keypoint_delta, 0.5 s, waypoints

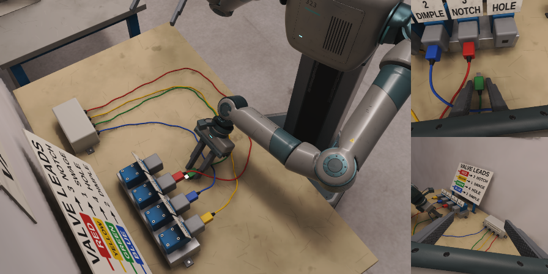R -179 919 1058, -37 28 -89, -93 -8 36, 128. L -51 1201 647, -46 81 -35, -61 0 79, 34. Camera 2044, -1 84 54, 100 1 0

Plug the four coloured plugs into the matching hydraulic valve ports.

R500500500 L499504498523500473481500527
